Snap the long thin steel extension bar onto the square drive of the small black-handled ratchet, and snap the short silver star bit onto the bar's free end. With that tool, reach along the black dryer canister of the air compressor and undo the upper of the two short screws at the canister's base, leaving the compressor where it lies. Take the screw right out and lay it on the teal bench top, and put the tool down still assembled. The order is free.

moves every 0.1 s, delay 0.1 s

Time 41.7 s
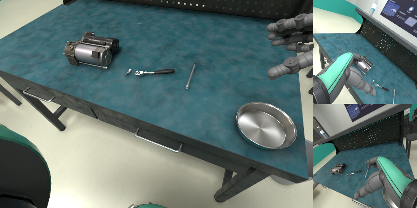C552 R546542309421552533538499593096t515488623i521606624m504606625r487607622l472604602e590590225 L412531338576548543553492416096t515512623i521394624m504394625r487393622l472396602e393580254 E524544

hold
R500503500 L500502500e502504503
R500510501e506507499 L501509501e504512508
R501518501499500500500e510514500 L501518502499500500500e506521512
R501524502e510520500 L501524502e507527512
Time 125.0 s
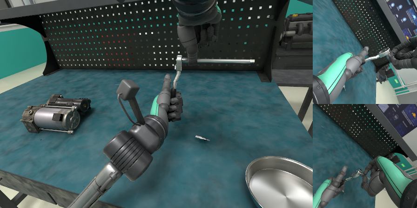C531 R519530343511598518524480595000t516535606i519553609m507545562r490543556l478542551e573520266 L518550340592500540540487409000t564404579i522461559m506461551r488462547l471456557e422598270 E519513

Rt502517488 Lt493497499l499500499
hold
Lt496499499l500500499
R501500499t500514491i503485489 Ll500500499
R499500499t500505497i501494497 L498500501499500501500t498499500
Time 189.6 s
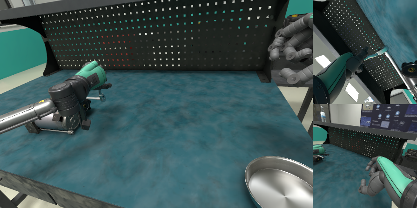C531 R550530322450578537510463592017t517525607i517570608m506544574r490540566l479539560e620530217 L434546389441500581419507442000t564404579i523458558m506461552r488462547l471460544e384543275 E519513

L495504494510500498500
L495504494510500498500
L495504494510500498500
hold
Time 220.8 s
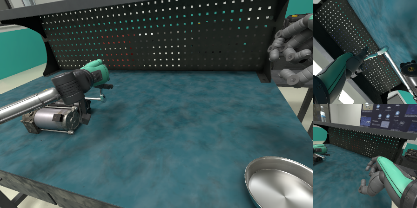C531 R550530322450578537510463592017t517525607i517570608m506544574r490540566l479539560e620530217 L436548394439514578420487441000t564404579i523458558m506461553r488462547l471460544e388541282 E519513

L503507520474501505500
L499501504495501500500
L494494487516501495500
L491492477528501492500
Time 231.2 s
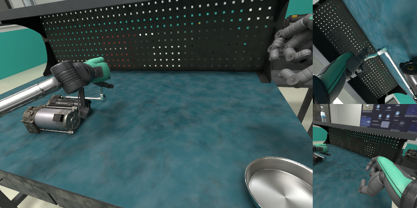C531 R550530322450578537510463592017t517525607i517570608m506544574r490540566l479539560e620530217 L435547392441510580420494441000t564404579i523458558m506461553r488462547l471460544e385543278 E519513

L492505479531501493500
L494504486522501495500
L497502497506500499500
L499499506495500501500
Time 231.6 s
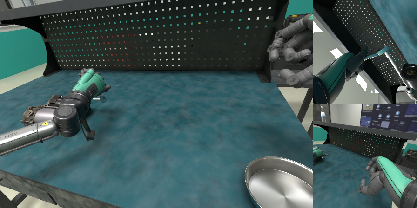C531 R550530322450578537510463592017t517525607i517570608m506544574r490540566l479539560e620530217 L434547384442487580419522445000t564404579i523458558m506461553r488462547l471460544e382545273 E519513

L500499509492500502500
L500499509491500502500
L500499509491500502500
L500499510490500502500
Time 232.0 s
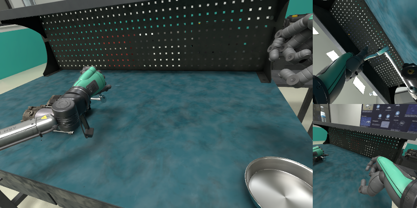C531 R550530322450578537510463592017t517525607i517570608m506544574r490540566l479539560e620530217 L434547387442494581419513443000t564404579i523458558m506461553r488462547l471460544e383544274 E519513

L500500510490500502500e504496506
L500500510490500502500e505493508
L500501510489500502500e506495509
L501502510489500503500
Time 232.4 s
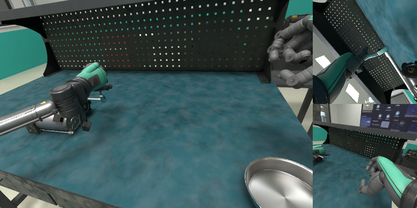C531 R550530322450578537510463592017t517525607i517570608m506544574r490540566l479539560e620530217 L435547390442504581419501441000t564404579i523458558m506461553r488462547l471460544e385543277 E519513

L500501510489500502500
L500501510489500502500
L500501510490500502500
L501502510490500502500
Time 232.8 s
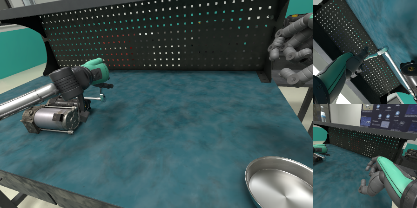C531 R550530321450578537510463592017t517525607i517570608m506544574r490540566l479539560e620530217 L436548394441516579420486442000t564404579i523458558m506461553r488462547l471460544e389541282 E519513

L501502510489500502500
L501501511488500503500
L502505515482499504500
L503507516479499505500
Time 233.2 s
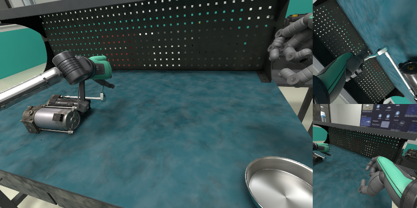C531 R550530321450578537510463592017t517525607i517570608m506544574r490540566l479539560e620530217 L437549398439527575421472446000t564404579i523458558m506461553r488462547l471460544e396539289 E519513

L500501504496500501500
L495494488518501495500
L492492478529501492500
L491495475532500492500
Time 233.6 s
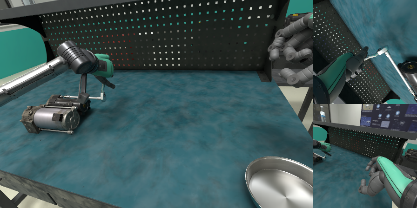C531 R550530321450578536510463593017t517525607i517570608m506544574r490540566l479539560e620530216 L437549398439528574421471446000t564404579i523458558m506461553r488462547l471460544e394540287 E519513

L491499476533500492500
L491502477532501492500
L491504478531501493500
L494503489518501496500
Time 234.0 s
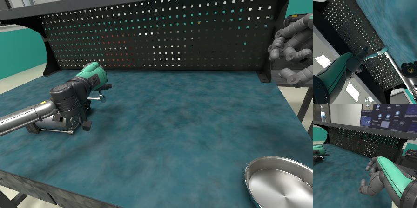C531 R550530321450578537510463592017t517525607i517570608m506544574r490540566l479539560e620530217 L435547388441499581419508441000t564404579i523458558m506461553r488462547l471460544e384544275 E519513

L499499507495500501500
L502497517482499504500
L501498515483500504500
L500500511487501503500e505494507
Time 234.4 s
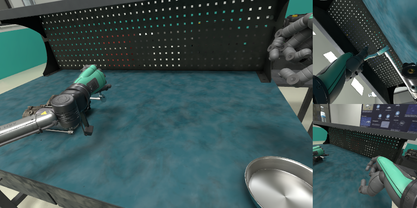C531 R550530321450578537510463592017t517525607i517570608m506544574r490540566l479539560e620530217 L435547389441499581419506441000t564404579i523458558m506461553r488462547l471460544e384544276 E519513

L500500510489500502500e505495507
L500501510490500502500e506495509
L500502510490500502500
L500501511489500502500
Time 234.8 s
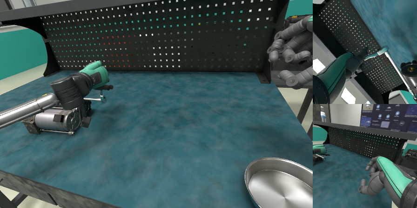C531 R550530322450578537510463592017t517525607i517570608m506544574r490540566l479539560e620530217 L436548392441509580419494441000t564404579i523458558m506461553r488462547l471460544e386542279 E519513

L500500510489500502500
L500501509489500502500
L500501510489500501500
L500501511488500502500
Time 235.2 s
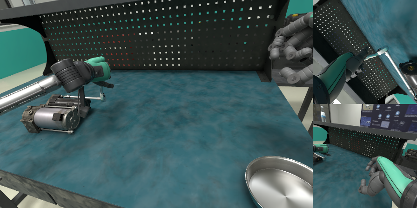C531 R550529321450578537510463592017t517525607i517570608m506544574r490540566l479539560e620530217 L437548395440520578420481443000t564404579i523458558m506461553r488462547l471460544e390540283 E519513

L501504515482500504500
L503507516479500505500
L500501504496500500500
L495494488517500495500
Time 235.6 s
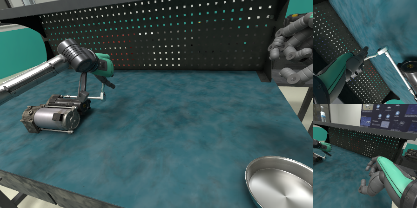C531 R550530321450578537510463592017t517525607i517570608m506544574r490540566l479539560e620530216 L438551401438535570422462450000t564404579i523458558m506461553r488462547l471460544e398538291 E519513

L491492478529500493500
L490495475532501492500
L491499475533501491500
L491501477532501492500
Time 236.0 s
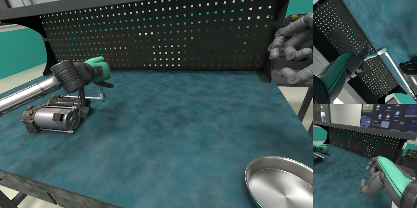C531 R550529321450578537510463592017t517525607i517570608m506544574r490540566l479539560e620530217 L436547393440514579420489441000t564404579i523458558m506461553r488462547l471460544e388542281 E519513

L491504479531501493500
L493504486521501494500
L497502497506501498500
L499499506495500501500
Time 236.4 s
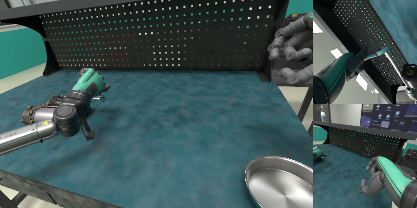C531 R550530321450578537510463592017t517525607i517570608m506544574r490540566l479539560e620530217 L434547384442487580419521445000t564404579i523458558m506461553r488462547l471460544e382545273 E519513

L499499509491500502500
L499498509491500502500
L499498509491500502500
L499498510490500501500
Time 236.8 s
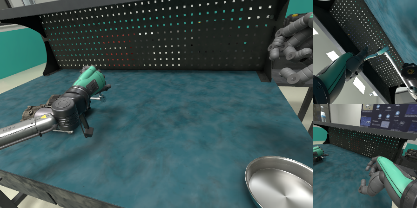C531 R550529321450578537510463592017t517525607i517570608m506544574r490540566l479539560e620530217 L434547386442493581419513443000t564404579i523458558m506461553r488462547l471460544e383544274 E519513

L500499510489500501500
L500500510489500502500
L500501510489500502500e505495507
L500501510489500502500e506494508
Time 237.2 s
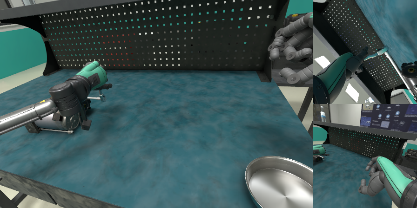C531 R550529321450578537510463592017t517525607i517570608m506544574r490540566l479539560e620530217 L435547390441504581419501441000t564404579i523458558m506461553r488462547l471460544e385543277 E519513

L500501510489500502500
L500502510489500502500
L500501510489500502500
L500501510489500502500
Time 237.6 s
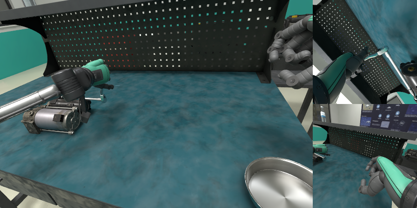C531 R550530322450578537510463592017t517525607i517570608m506544574r490540566l479539560e620530217 L436548394440514579420487442000t564404579i523458558m506461553r488462547l471460544e388542281 E519513

L500501509489500501500
L500501510488500502500
L501504515482500504500
L502507516479500504500
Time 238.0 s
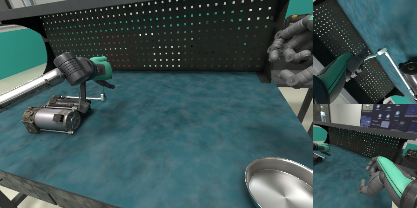C531 R550530322450578537510463592017t517525607i517570608m506544574r490540566l479539560e620530217 L437549398439525575421475444000t564404579i523458558m506461553r488462547l471460544e393541287 E519513

L500501504495500500500
L495494488517501495500
L491492477529501493500
L490495474532500492500
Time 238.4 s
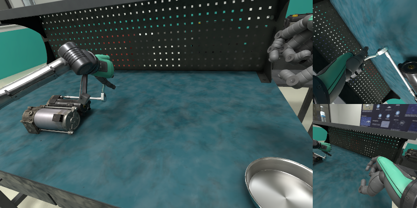C531 R550530322450578536510463593017t517525607i517570608m506544574r490540566l479539560e620530216 L437550399439528574421471446000t564404579i523458558m506461553r488462547l471460544e395540288 E519513

L490499476532501491500
L491502478531501492500
L491504479530501492500
L494503489
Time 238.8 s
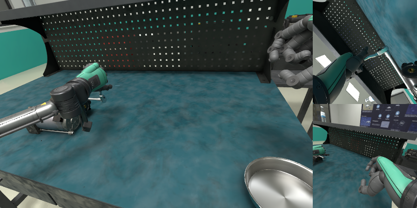C531 R550530322450578537510463592017t517525607i517570608m506544574r490540566l479539560e620531217 L434547387441494581419512442000t564404579i523458558m506461553r488462547l471460544e383545274 E519513

L498500507494500501500
L501497517481500504500e505492509
L501498515483500504500
L500500511487501503500
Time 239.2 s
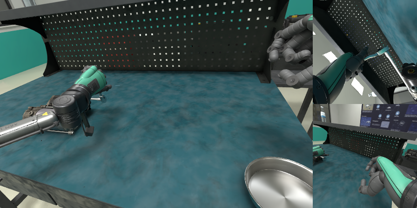C531 R550530322450578537510463592017t517525607i517570608m506544574r490540566l479539560e620530217 L435547388441497581419509441000t564404579i523458558m506461553r488462547l471460544e384544275 E519513

L500501510489501502500
L499500510489500501500
L499501510489500501500
L500501510489500502500
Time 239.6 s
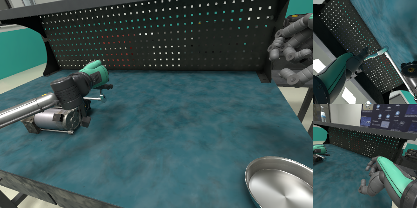C531 R550530321450578537510463592017t517525607i517570608m506544574r490540566l479539560e620530217 L436547392441509580419494441000t564404579i523458558m506461553r488462547l471460544e386542279 E519513

L500501510489500502500
L500501510488500502500
L500501510488500502500
L500501510488500502500
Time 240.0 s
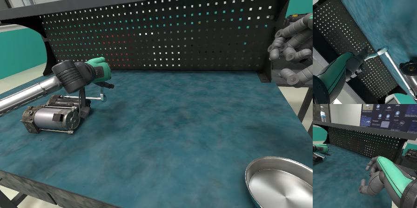C531 R550530321450578537510463592017t517525607i517570608m506544574r490540566l479539560e620530217 L437548396440519577420481442000t564404579i523458558m506461553r488462547l471460544e390541284 E519513

L501504514482500503500
L502507518477500505500
L502505512483501503500
hold
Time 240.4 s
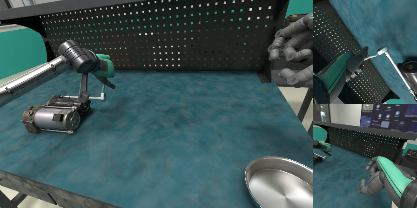C531 R550530321450578537510463592017t517525607i517570608m506544574r490540566l479539560e620530217 L438551402437536569423460450000t564404579i523458558m506461553r488462547l471460544e401538293 E519513

L499498500
hold
L499499499501500499500
L497496492511500497500
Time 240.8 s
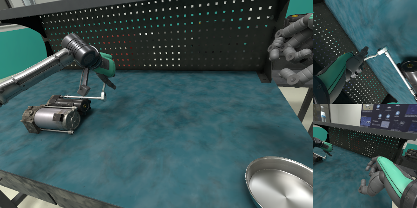C531 R550530321450578537510463592017t517525607i517570608m506544574r490540566l479539560e620530217 L438551402437538568423459451000t564404579i523458558m506461553r488462547l471460544e401538293 E519513

L494492484523500494500
L491492477530501492500
L491495474532501492500
L491498475532501492500
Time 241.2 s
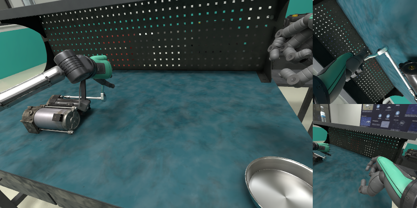C531 R550530321450578537510463592017t517525607i517570608m506544574r490540566l479539560e620530217 L436548395440517578420485442000t564404579i523458558m506461553r488462547l471460544e388542281 E519513

L491501477531501492500
L491504478530501492500
hold
L499500507494500502500
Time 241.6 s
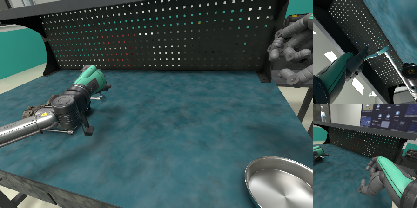C531 R550530322450578537510463592017t517525607i517570608m506544574r490540566l479539560e620530217 L434547385441491580420517443000t564404579i523458558m506461553r488462547l471460544e383545274 E519513

L501497517481500505500e505493508
L501499515483501503500e505493508
L500500511487501502500e505494508
L500501509488500502500
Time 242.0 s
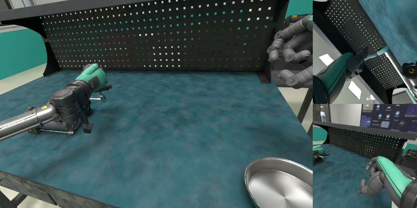C531 R550530322450578537510463592017t517525607i517570608m506544574r490540566l479539560e620530217 L435547389441501581419505441000t564404579i523458558m506461553r488462547l471460544e384544276 E519513

L500501510489500502500
L500501510489501502500
L500501510488501502500
L500501509488500502500
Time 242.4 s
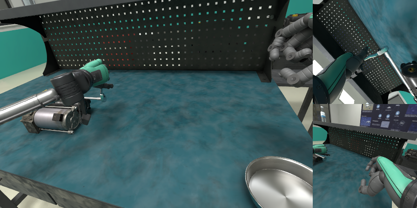C531 R550530321450578537510463592017t517525607i517570608m506544574r490540566l479539560e620530217 L436548393441513580419490442000t564404579i523458558m506461553r488462547l471460544e388541281 E519513

L500501509489500502500
L500501510489500502500
L501501510487500502500
L502505514481500504500
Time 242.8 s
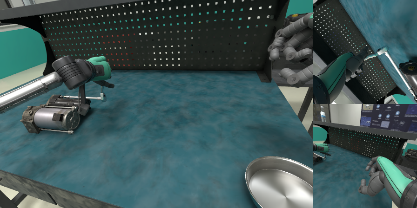C531 R550530321450578537510463592017t517525607i517570608m506544574r490540566l479539560e620530217 L437548396439522577421479443000t564404579i523458558m506461553r488462547l471460544e391540285 E519513

L503506516479500505500
L500501503495501501500
L495494488516501495500
L492492477528501492500
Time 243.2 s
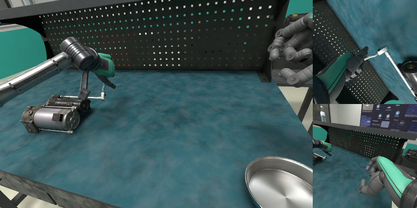C531 R550530321450578537510463592017t517525607i517570608m506544574r490540566l479539560e620530216 L437551400438533571422464448000t564404579i523458558m506461553r488462547l471460544e398538290 E519513

L491495474532501492500
L491498475532501492500
L491502477531501492500
L491505478530501493500
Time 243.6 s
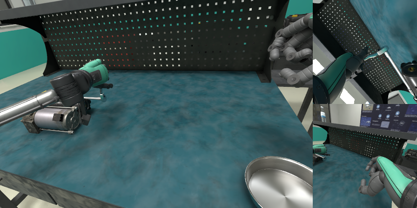C531 R550530321450578537510463592017t517525607i517570608m506544574r490540566l479539560e620530217 L435547391441506580420499441000t564404579i523458558m506461553r488462547l471460544e385543278 E519513

L494503488
L499499507494500501500
L502498517481500504500
L502499515483501504500
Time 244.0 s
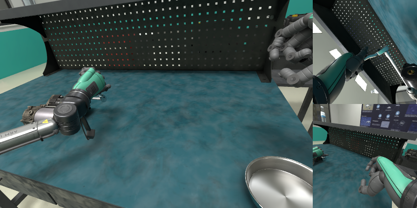C531 R550530321450578537510463592017t517525607i517570608m506544574r490540566l479539560e620530217 L434547386441492580420515443000t564404579i523458558m506461553r488462547l471460544e383545274 E519513

L501500511487501503500
L500501509488500502500e505495507
L500501509488500502500e506493508
L500501509488501502500
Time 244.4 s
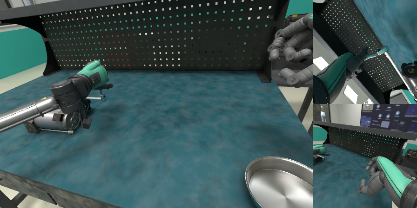C531 R550530322450578537510463592017t517525607i517570608m506544574r490540566l479539560e620530217 L436547391441506580419498441000t564404579i523458558m506461553r488462547l471460544e386543278 E519513

L500502510489501502500
L501502510489500503500
L501502509488500503500
L501501509488500502500
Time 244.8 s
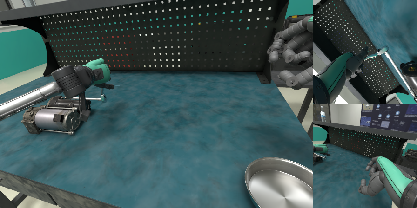C531 R550530322450578537510463592017t517525607i517570608m506544574r490540566l479539560e620531217 L437549395440516578420485442000t564404579i523458558m506461553r488462547l471460544e389542282 E519513

L501501510487500502500
L502504514481500504500
L503506516479501505500
L500501503495501501500
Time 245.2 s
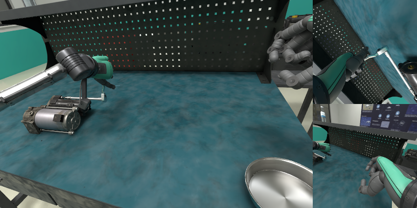C531 R550530322450578537510463592017t517525607i517570608m506544574r490540566l479539560e620531217 L437550400438530573422469446000t564404579i523458558m506461553r488462547l471460544e396540289 E519513

L496494487516501496500
L492492477528501493500
L491495474532501492500
L491499475532501492500
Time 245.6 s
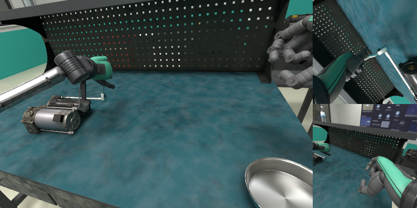C531 R550530322450578537510463592017t517525607i517570608m506544574r490540566l479539560e620531217 L436548395440517578420485442000t564404579i523458558m506461553r488462547l471460544e388543281 E519513

L492502477531501493500
L492505478530501493500
hold
L499500507494500502500
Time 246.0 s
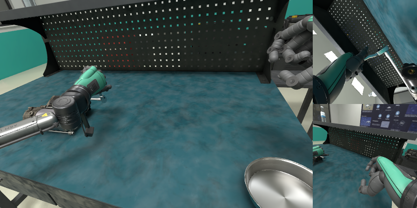C531 R550530322450578537510463592017t517525607i517570608m506544574r490540566l479539560e620531217 L434547386441491580419517443000t564404579i523458558m506461553r488462547l471460544e383545274 E519513

L502498521476499506500
L504500526469500507500e514490521
L504502527467500508500
L504504527467500508500
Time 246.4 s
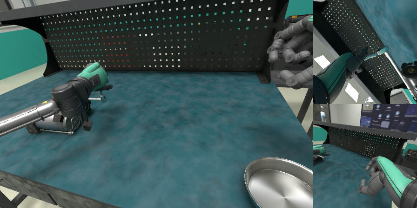C531 R550530322450578537510463592017t517525607i517570608m506544574r490540566l479539560e620531217 L435548392440507580420498440000t564404579i523458558m506461553r488462547l471460544e386543279 E519513

L505507525468501507500
L504507519474501506500
L500501503494501501500
L496494487516501496500
